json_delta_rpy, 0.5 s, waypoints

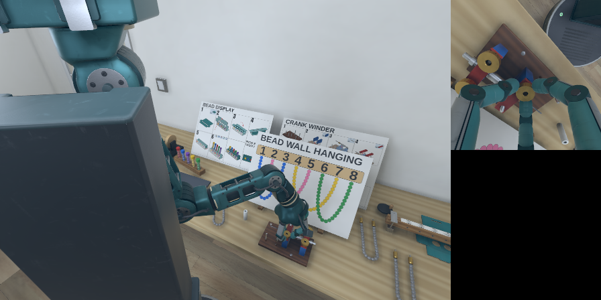R 117 -394 80, 0 0 -100, 32 95 0, 21, tips 0 -19 153, 16 9 152, -17 10 153. Base. Camera -343 -175 738, 83 -4 -56, -7 -100 -3

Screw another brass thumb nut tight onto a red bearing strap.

{"arm": {"position": {"x": 0.7, "y": -0.9, "z": -0.6}, "rotation": {"roll": 0.0, "pitch": 0.2, "yaw": -63.5}, "grip": 0.04, "thumb": {"thumb_x": 0.0, "thumb_y": 9.7, "thumb_z": -4.4}, "index": {"index_x": -10.3, "index_y": -6.2, "index_z": -5.2}, "middle": {"middle_x": 11.4, "middle_y": -6.2, "middle_z": -5.4}}, "base": {"forward": 0.2, "left": 0.0, "turn_left": 0.0}}
